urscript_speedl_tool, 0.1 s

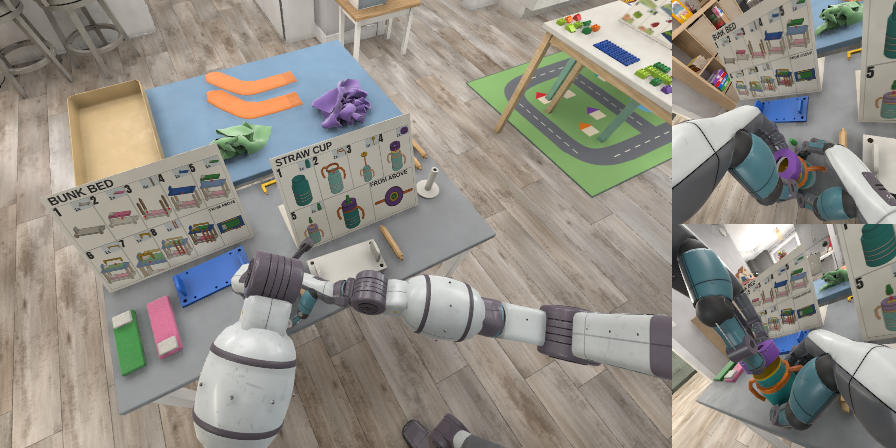R -145 846 259, -72 50 -48, -55 1 83, 52, tips 21 19 153, 30 91 155, 6 93 155. L -151 759 262, 18 98 -9, 88 -21 -43, 49, tips 21 -23 153, 30 -92 155, 6 -92 154. Camera 896, 1 85 53, 100 -1 0

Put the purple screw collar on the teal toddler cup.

speedl(in_tool([0.000, 0.000, 0.000, 0.00, 0.00, 0.00]), a=5) # right
rq_move(174) # right
set_thumb([0.000, 0.000, 0.000]) # right
set_index([0.000, 0.000, 0.000]) # right
set_middle([0.000, 0.000, 0.000]) # right
speedl(in_tool([0.002, -0.008, 0.025, 0.00, 0.00, 0.00]), a=5) # left
rq_move(182) # left
set_thumb([0.000, 0.000, 0.000]) # left
set_index([0.000, 0.000, 0.000]) # left
set_middle([0.000, 0.000, 0.000]) # left
